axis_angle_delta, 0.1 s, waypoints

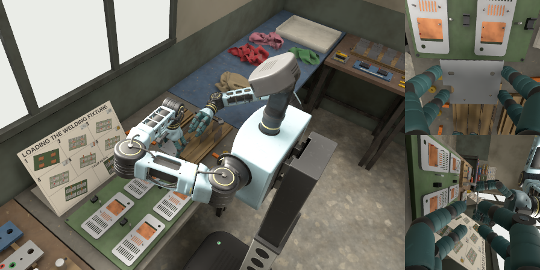R 397 -122 163, -10 99 -12, -12 11 99, 14, tips 19 -15 131, 19 15 131, -19 15 131, -19 -15 131. L 409 27 168, 1 -3 -100, 100 4 1, 72, tips 19 43 131, 19 -45 131, -19 -40 131, -19 43 131. Base. Camera -126 741 1139, 35 -62 -70, -81 -57 10

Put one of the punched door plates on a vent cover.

right position: -1.1 -4.6 -0.3; rotation: -0.57 -0.58 0.59 26.4; gripper: 1.4; thumb: 0.0 0.0 0.0; index: 0.0 0.0 0.0; middle: 0.0 0.0 0.0; ring: 0.0 0.0 0.0
left position: 1.3 8.6 -0.6; rotation: 0.84 0.54 -0.03 0.7; gripper: 5.8; thumb: 0.0 -0.3 0.0; index: 0.0 0.5 0.0; middle: 0.0 0.3 0.0; ring: 0.0 -0.4 0.0
base: 0.0 0.0 0.0
